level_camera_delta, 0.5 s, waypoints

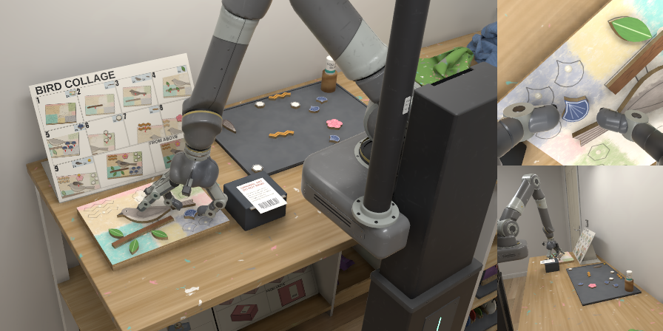R -117 1094 1277, -13 99 3, -97 -13 20, 36, tips 0 -33 158, 30 109 169, 0 27 160, -30 111 168. Base. Camera 1136, 2 60 80, 100 -3 0

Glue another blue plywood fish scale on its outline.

R551439577499548499506t500498500i500516489m500505500r500510492 B500500500
